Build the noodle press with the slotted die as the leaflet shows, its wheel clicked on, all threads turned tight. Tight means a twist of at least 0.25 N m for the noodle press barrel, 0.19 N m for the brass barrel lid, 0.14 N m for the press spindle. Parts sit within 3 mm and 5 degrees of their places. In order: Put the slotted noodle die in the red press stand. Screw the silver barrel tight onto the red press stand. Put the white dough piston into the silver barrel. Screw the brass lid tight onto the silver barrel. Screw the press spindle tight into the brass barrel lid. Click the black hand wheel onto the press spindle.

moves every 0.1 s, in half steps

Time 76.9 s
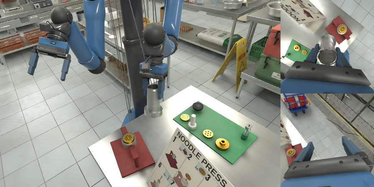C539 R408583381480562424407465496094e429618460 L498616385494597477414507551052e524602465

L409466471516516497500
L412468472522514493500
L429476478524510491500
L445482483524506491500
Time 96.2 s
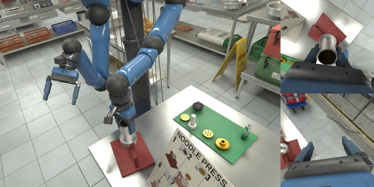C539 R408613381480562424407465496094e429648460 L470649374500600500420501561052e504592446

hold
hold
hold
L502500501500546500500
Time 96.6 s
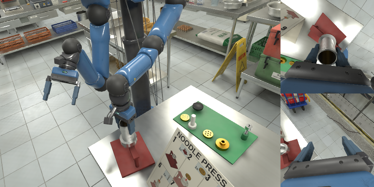C539 R408613381480562424407465496094e429648460 L470649374500600500424500565052e504592446

L502500501500594500500
L502500501500608500500
L502500501500608500500
L502500501500608500500
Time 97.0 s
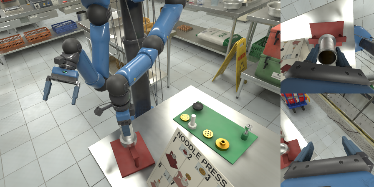C539 R408613381480562424407465496094e429648460 L470650374500600500495500600052e504592446

L502500501500608500500
L502500501500608500500
L502500501500610500500
L502500501500610500500
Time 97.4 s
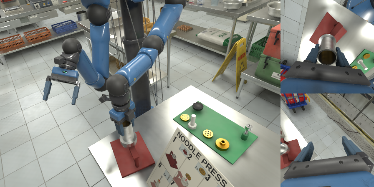C539 R408613381480562424407465496094e429648460 L470650374500600500571500570052e504592446

L502500501500608500500
L502500501500608500500
L502500501500608500500
L502500501500608500500
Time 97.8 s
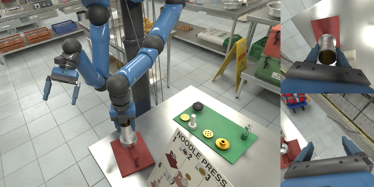C539 R408613381480562424407465496094e429648460 L470650374500600500600500494052e505592446

L502500501500608500500
L502498501500610500500
L502498501500608500500
L502498501500608500500
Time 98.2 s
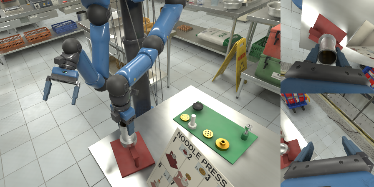C539 R408613381480562424407465496094e429648460 L470650374500600500563500422052e505592446

L502498501500610500500
L502498501500608500500
L502498501500608500500
L502498501500608500500
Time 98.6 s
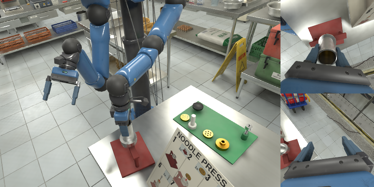C539 R408613381480562424407465496094e429648460 L470650374500600500484500401052e505592446

L502498501500608500500
L502498501500608500500
L502498501500602500512
L502498501500562500500
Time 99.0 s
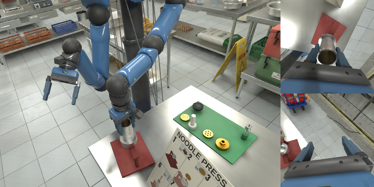C539 R408613381480562424407465496094e429648460 L470650374500600500420500440052e504592446

L502498501500520500500
hold
hold
hold
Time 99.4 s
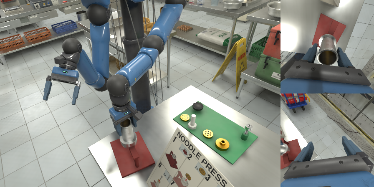C539 R408613381480562424407465496094e429648460 L470650374500600500418500443064e505592446

hold
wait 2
L500500500500454500500
L500500500500408500500
L499498502500392500500
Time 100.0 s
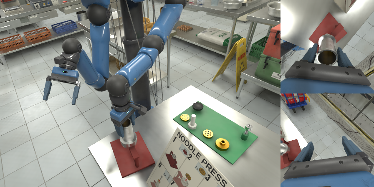C539 R408613381480562424407465496094e429648460 L470650374500600500451500413064e504591446

L499498502500392500500
L500500500500392500500
L502500501500392500500
L502498501500392500500
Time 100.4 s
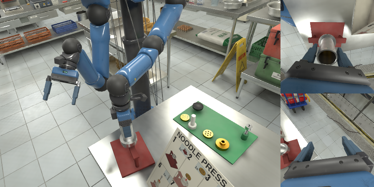C539 R408613381480562424407465496094e429648460 L470650374500600500532500405064e505592446

L500500500500392500500
L500500500500392500500
L499500502500390500500
L499500502500392500500
